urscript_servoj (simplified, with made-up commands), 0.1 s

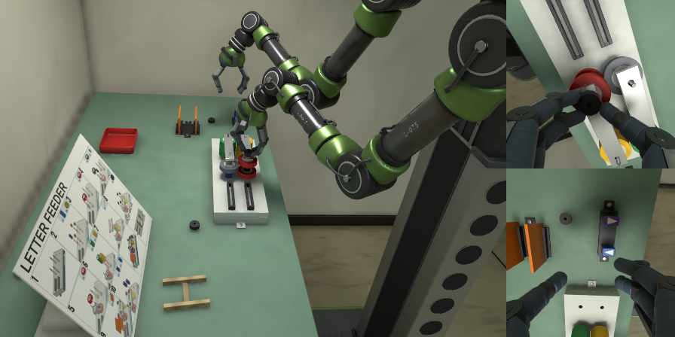R joints 58 21 95 36 -95 124, 411 -632 172, 0 0 -100, -99 -14 0, 54, tips 0 -36 146, 12 35 147, -12 35 147. L joints -64 22 86 -23 -75 -145, 372 -276 136, 0 0 -100, 88 -47 0, 18, tips 0 18 144, 12 -21 147, -12 -12 145. Torso joints 681. Base. Camera 513 773 773, -13 -82 -55, -99 9 9
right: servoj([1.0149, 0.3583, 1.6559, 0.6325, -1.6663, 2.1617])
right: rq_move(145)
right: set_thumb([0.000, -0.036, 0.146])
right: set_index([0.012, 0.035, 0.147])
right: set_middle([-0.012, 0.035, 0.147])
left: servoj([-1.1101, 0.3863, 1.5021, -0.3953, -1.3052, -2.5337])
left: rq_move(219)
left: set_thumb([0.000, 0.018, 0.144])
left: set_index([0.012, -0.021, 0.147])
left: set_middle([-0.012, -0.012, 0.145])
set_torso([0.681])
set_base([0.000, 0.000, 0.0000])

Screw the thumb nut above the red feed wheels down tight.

right: servoj([0.9903, 0.3684, 1.6060, 0.5462, -1.5161, 2.3019])
right: rq_move(151)
right: set_thumb([0.000, -0.033, 0.145])
right: set_index([0.012, 0.033, 0.146])
right: set_middle([-0.012, 0.033, 0.146])
left: servoj([-1.1069, 0.3861, 1.5112, -0.3983, -1.3166, -2.5344])
left: rq_move(212)
left: set_thumb([0.000, 0.021, 0.144])
left: set_index([0.012, -0.024, 0.147])
left: set_middle([-0.012, -0.015, 0.145])
set_base([0.000, 0.000, -0.0001])
